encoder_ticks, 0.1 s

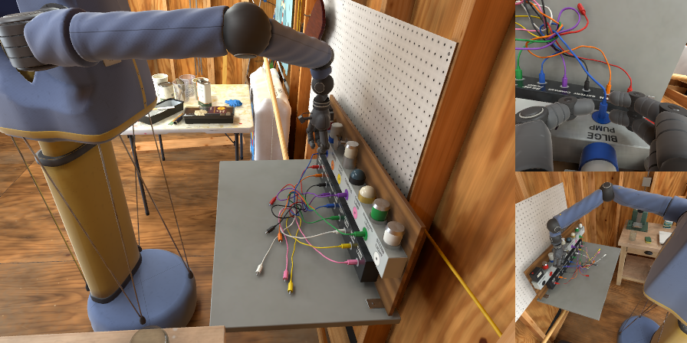R joints 97 -2 -112 76 -68 9 54, 814 204 195, 5 3 -100, -42 91 0, 21, tips 0 -21 159, 15 21 160, -15 23 161. Torso joints 853. Base. Camera 875 -968 837, -21 81 -54, 97 26 1
3149,2026,773,2907,1277,2155,2659,21,0,-21,159,15,21,160,-15,23,161,853,0,0,2048

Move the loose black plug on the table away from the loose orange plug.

3179,2074,747,2987,1313,2167,2471,19,0,-21,159,15,21,160,-15,21,160,853,0,0,2048
